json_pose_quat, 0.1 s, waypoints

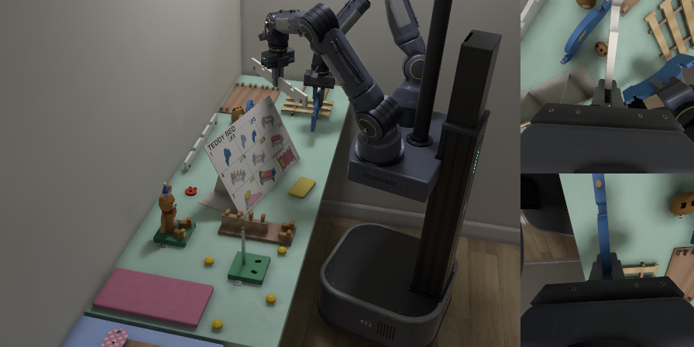R 380 -67 119, 1 0 -100, 96 28 1, 12. L 488 53 227, 0 -1 -100, -49 -87 1, 8. Base. Camera -421 1804 1191, 40 -72 -57, -87 -49 0
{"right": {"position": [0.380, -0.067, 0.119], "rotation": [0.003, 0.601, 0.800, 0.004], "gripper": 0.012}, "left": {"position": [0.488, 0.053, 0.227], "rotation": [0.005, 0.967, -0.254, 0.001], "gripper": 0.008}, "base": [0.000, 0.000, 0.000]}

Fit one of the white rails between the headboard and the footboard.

{"right": {"position": [0.315, -0.034, 0.099], "rotation": [-0.001, 0.607, 0.794, 0.003], "gripper": 0.000}, "left": {"position": [0.533, 0.030, 0.231], "rotation": [-0.001, 0.977, -0.214, 0.000], "gripper": 0.000}, "base": [0.000, 0.000, -0.001]}
